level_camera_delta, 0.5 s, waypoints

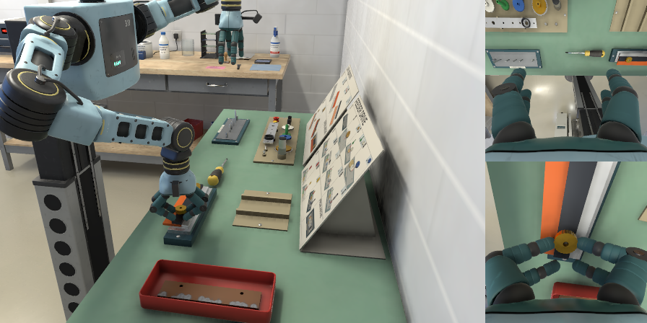R -149 534 836, 0 100 0, 100 0 4, 23, tips 19 -20 109, 19 20 108, -19 16 108, -19 -16 107. L -33 222 1274, 0 100 0, -18 0 -98, 112, tips 19 66 131, 19 -66 131, -19 -66 131, -19 66 131. Base. Camera 577, 0 41 91, 100 0 0

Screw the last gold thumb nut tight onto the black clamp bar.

R480500514500652500484t500504499i500494498m500498499r500502499 L500500500500500500500 B500500500
